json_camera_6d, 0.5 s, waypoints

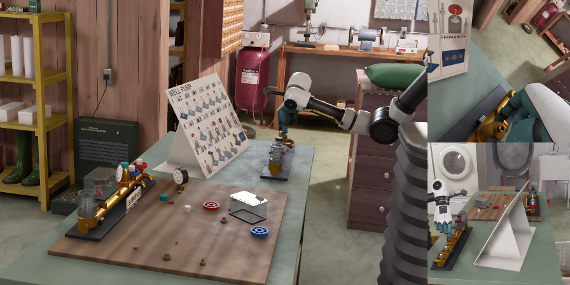R 250 -33 1984, -5 96 27, -10 -27 96, 10, tips 15 29 124, 15 64 125, 7 45 62, -10 42 56, -22 42 51. Base. Camera 1482, 4 -96 -28
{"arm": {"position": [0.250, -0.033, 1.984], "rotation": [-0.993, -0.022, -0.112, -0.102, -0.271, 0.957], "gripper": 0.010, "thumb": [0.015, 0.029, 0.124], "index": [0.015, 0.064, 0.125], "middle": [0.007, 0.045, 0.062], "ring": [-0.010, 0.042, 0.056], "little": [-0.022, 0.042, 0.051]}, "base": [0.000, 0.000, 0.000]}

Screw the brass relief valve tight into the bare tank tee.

{"arm": {"position": [0.250, -0.033, 1.984], "rotation": [-0.717, -0.220, 0.662, 0.696, -0.168, 0.698], "gripper": 0.000, "thumb": [0.020, 0.063, 0.109], "index": [0.022, 0.030, 0.109], "middle": [0.007, 0.045, 0.062], "ring": [-0.010, 0.042, 0.056], "little": [-0.022, 0.042, 0.051]}, "base": [0.000, 0.000, 0.000]}
